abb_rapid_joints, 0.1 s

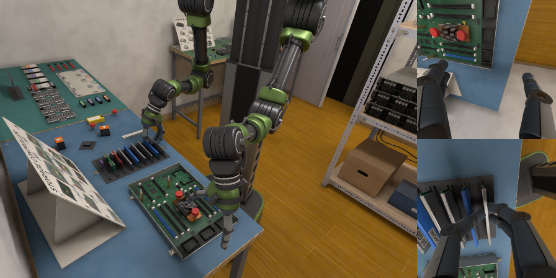R joints -4 -20 125 -15 -71 -155, 383 -222 39, -5 3 -100, -94 34 6, 1, tips 0 -9 144, 12 8 146, -12 8 146. L joints 1 34 77 -20 -94 -114, 692 228 145, 4 -29 -96, 37 89 -26, 126, tips 0 75 145, 12 -74 147, -12 -74 147. Torso joints 677. Base. Camera 1087 414 702, -73 -38 -57, -50 86 7
T_ROB_R: MoveAbsJ [-4.0,-20.0,125.2,-14.7,-71.4,-155.2], vmax, fine, tool0;
T_ROB_R: g_MoveTo 0.5;
T_ROB_R: Set_thumb [0.0,-9.2,144.4];
T_ROB_R: Set_index [11.5,8.4,146.4];
T_ROB_R: Set_middle [-11.5,8.5,146.4];
T_ROB_L: MoveAbsJ [0.8,34.3,76.7,-20.5,-93.9,-113.7], vmax, fine, tool0;
T_ROB_L: g_MoveTo 126.1;
T_ROB_L: Set_thumb [0.0,75.2,145.4];
T_ROB_L: Set_index [11.5,-74.1,146.5];
T_ROB_L: Set_middle [-11.5,-74.1,146.5];
Set_torso [677.5];
Set_base [0.0,0.0,0.0];

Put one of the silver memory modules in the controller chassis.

T_ROB_R: MoveAbsJ [-4.5,-18.6,128.1,-14.7,-75.7,-155.9], vmax, fine, tool0;
T_ROB_R: g_MoveTo 0.0;
T_ROB_R: Set_thumb [0.0,4.2,138.0];
T_ROB_R: Set_index [11.5,-3.2,141.3];
T_ROB_R: Set_middle [-11.5,-3.2,141.3];
Set_base [-0.1,-0.1,0.0];
